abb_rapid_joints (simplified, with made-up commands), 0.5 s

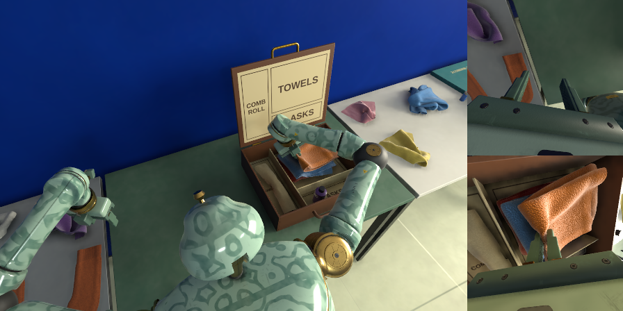R joints 136 59 -115 103 -143 127 -6, 543 -422 107, 2 -44 -90, -2 -90 44, 9. L joints 134 62 -85 113 160 -137 77, 477 296 214, 10 0 -100, -49 -87 -5, 59. Torso joints 156. Base. Camera -30 48 924, 62 -22 -75, -38 -92 -5
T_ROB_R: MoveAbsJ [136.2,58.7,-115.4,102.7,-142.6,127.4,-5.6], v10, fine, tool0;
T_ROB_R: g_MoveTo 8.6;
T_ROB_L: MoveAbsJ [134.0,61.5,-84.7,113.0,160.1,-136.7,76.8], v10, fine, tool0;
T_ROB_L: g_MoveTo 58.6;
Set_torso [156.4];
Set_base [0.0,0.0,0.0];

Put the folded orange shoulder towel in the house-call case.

T_ROB_R: MoveAbsJ [133.3,56.2,-115.9,104.8,-144.6,127.4,-0.6], v50, fine, tool0;
T_ROB_R: g_MoveTo 4.6;
Set_base [0.1,0.0,0.0];
